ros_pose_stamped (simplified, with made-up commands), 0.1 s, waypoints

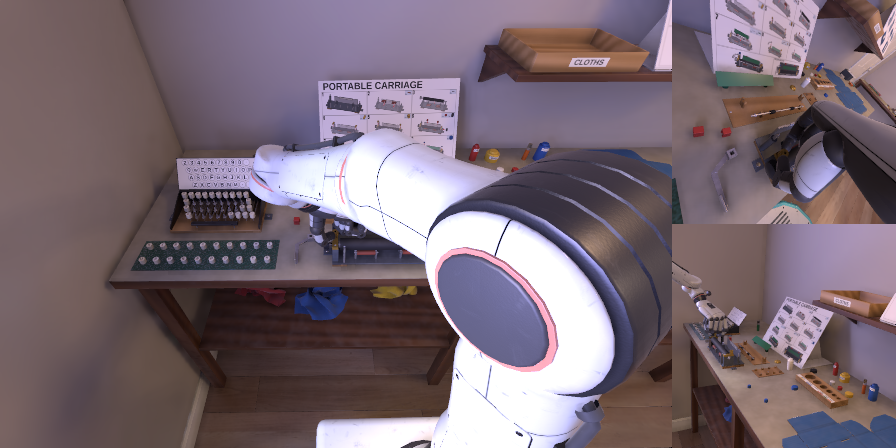R 540 141 64, 0 0 -100, 59 -81 0, 0, tips 23 50 154, 26 80 155, 9 62 91, -14 58 81, -31 59 74. Base. Camera 22 156 628, 71 -2 -71, -2 -100 0
pose: {position: {x: 0.5404, y: 0.1412, z: 0.0640}, orientation: {x: 0.951, y: 0.310, z: 0.001, w: 0.002}}
gripper: {position: 0.0000}
thumb: {thumb_x: 0.0233, thumb_y: 0.0499, thumb_z: 0.1542}
index: {index_x: 0.0259, index_y: 0.0803, index_z: 0.1555}
middle: {middle_x: 0.0094, middle_y: 0.0620, middle_z: 0.0908}
ring: {ring_x: -0.0142, ring_y: 0.0583, ring_z: 0.0813}
little: {little_x: -0.0307, little_y: 0.0590, little_z: 0.0735}
base: {forward: 0.0000, left: 0.0000, turn_left: 0.000}

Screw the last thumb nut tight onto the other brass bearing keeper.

pose: {position: {x: 0.5401, y: 0.1412, z: 0.0643}, orientation: {x: 0.986, y: 0.164, z: -0.001, w: -0.002}}
thumb: {thumb_x: 0.0261, thumb_y: 0.0642, thumb_z: 0.1475}
index: {index_x: 0.0278, index_y: 0.0680, index_z: 0.1490}
middle: {middle_x: 0.0094, middle_y: 0.0630, middle_z: 0.0897}
ring: {ring_x: -0.0142, ring_y: 0.0602, ring_z: 0.0796}
little: {little_x: -0.0301, little_y: 0.0590, little_z: 0.0733}
base: {forward: 0.0002, left: 0.0003, turn_left: 0.000}
